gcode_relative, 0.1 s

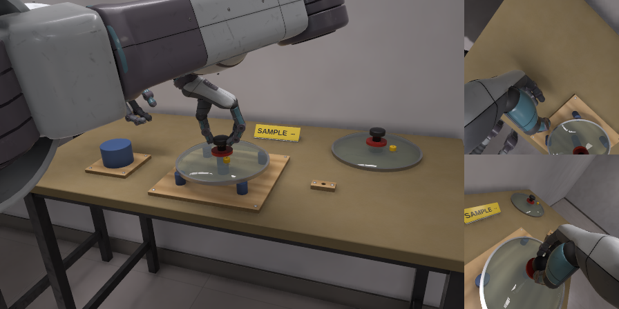R 739 -187 117, 0 0 -100, 17 -99 0, 35, tips 21 30 153, 34 85 154, 9 85 154. L 811 69 153, -22 -79 -57, -15 -55 82, 43, tips 21 -27 153, 30 -89 155, 6 -90 154. Camera -171 -568 525, 85 33 -42, 34 -94 -5

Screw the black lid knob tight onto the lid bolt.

T1 G91 G1 X0.0 Y-0.1 Z0.0 A0.0 B0.1 C0.7 S20.1
T1 M100 (thumb) -1.1 -7.8 1.9
T1 M100 (index) 0.4 2.5 0.7
T1 M100 (middle) 0.1 3.1 1.2
T2 G91 G1 X0.0 Y-0.1 Z0.0 A0.0 B0.0 C0.0 S42.5
